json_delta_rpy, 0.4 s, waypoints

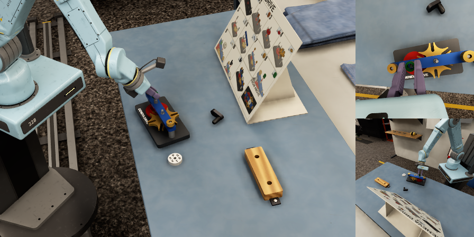R 556 144 99, 31 50 -81, 84 -54 0, 18. Camera 1344 -786 1064, -46 60 -66, 83 56 -7

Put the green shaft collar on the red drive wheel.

{"arm": {"position": {"x": 0.0, "y": -0.8, "z": -10.7}, "rotation": {"roll": 0.0, "pitch": 0.1, "yaw": -0.4}, "grip": 0.00}}
